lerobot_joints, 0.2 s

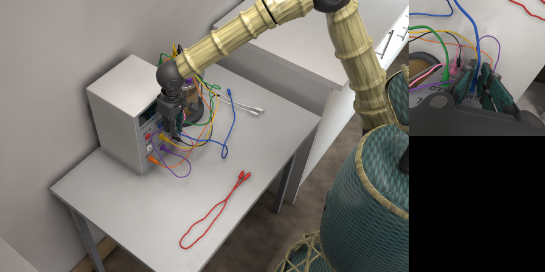R joints 150 6 24 99 -20 -56 49, 730 -62 211, 2 0 -100, 32 95 0, 12. Torso joints 460. Base. Camera 357 805 1283, 19 -62 -76, -95 -31 2
{"j1.pos": 150.1, "j2.pos": 5.7, "j3.pos": 23.9, "j4.pos": 99.4, "j5.pos": -20.5, "j6.pos": -55.6, "j7.pos": 48.7, "grip.pos": 11, "t1.pos": 460.1, "forward.pos": 0.0, "left.pos": 0.0, "turn_left.pos": 0.0}

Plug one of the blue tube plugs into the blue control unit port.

{"j1.pos": 149.6, "j2.pos": 5.4, "j3.pos": 23.6, "j4.pos": 99.6, "j5.pos": -20.6, "j6.pos": -54.6, "j7.pos": 48.7, "grip.pos": 0, "t1.pos": 460.2, "forward.pos": -0.1, "left.pos": 0.0, "turn_left.pos": 0.0}
